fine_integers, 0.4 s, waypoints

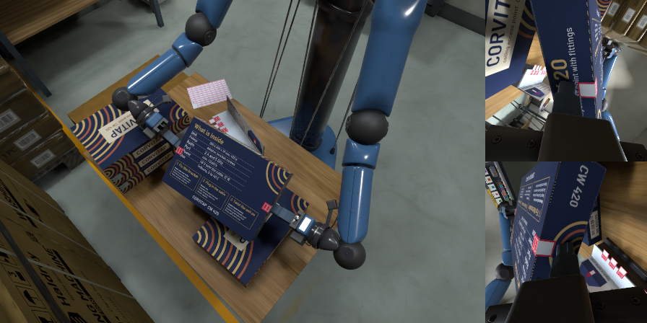R 575 -77 875, -16 88 -44, 1 -45 -90, 0. L 520 282 871, 8 -96 -27, 27 -24 93, 0. Base. Camera 807 444 1694, -35 -36 -86, -70 71 -1
57473,-7696,87496,-20281,-1070,1551,0,51957,28203,87087,18190,3061,-1136,0,0,0,0

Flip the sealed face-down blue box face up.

57040,-11067,91311,-19033,991,3714,0,52673,23960,90761,15730,4602,-3140,0,14,0,0
